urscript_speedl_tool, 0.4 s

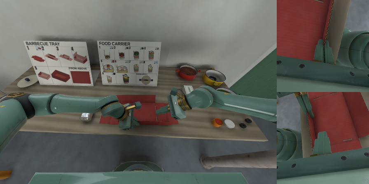R 105 443 218, -72 69 2, 3 0 100, 0. L -7 497 180, 50 87 0, -1 0 -100, 1. Base. Head 0 52. Camera 530, 0 78 62, 100 0 0

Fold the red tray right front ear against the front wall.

speedl(in_tool([-0.118, -0.118, -0.060, 0.00, -0.08, 0.01]), a=5) # right
rq_move(255) # right
speedl(in_tool([0.000, 0.000, 0.000, 0.00, 0.00, 0.00]), a=5) # left
rq_move(255) # left
set_base([0.000, 0.000, 0.000])
set_head([0.00, 0.00])
